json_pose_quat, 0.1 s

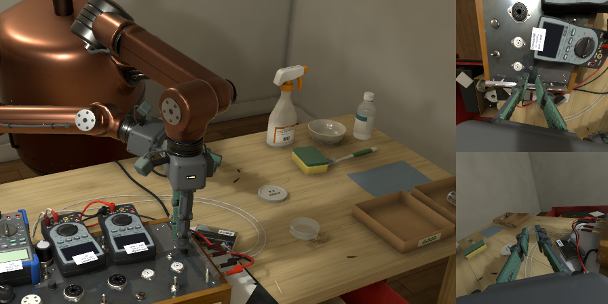R 435 516 937, 7 98 -17, 100 -7 0, 18. L 698 534 918, 0 0 -100, -85 -52 0, 20. Camera 1719 836 1659, -86 -19 -47, -25 97 7
{"right": {"position": [0.435, 0.516, 0.937], "rotation": [0.439, -0.560, -0.523, -0.469], "gripper": 0.018}, "left": {"position": [0.698, 0.534, 0.918], "rotation": [0.001, 0.873, -0.487, 0.001], "gripper": 0.020}}

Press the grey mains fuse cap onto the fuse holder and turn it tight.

{"left": {"position": [0.687, 0.527, 0.964], "rotation": [-0.002, 0.873, -0.487, 0.002], "gripper": 0.060}}
